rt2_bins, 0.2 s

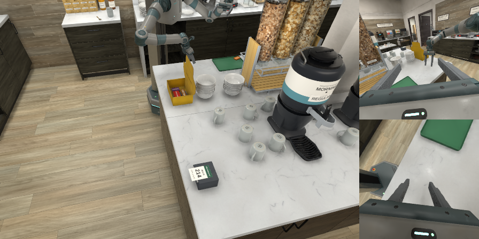R 436 -332 89, 17 37 -91, 83 -55 -7, 67. L 524 100 377, 0 -98 -18, -100 0 3, 128. Base. Camera 1126 -2006 1110, -31 64 -70, 90 44 0

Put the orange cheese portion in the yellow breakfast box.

0 155 161 123 128 127 132 132 128 128 128 128 128 128 0 128 128 128
